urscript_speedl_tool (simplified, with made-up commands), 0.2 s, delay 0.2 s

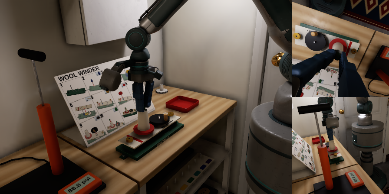R -39 362 806, -3 100 -3, -66 -4 -75, 16. Base. Camera 517, -2 37 93, 100 6 0

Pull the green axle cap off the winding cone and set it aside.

speedl(in_tool([-0.051, 0.043, -0.044, 0.00, 0.00, 0.00]), a=5)
rq_move(235)
set_base([0.000, 0.000, 0.00])
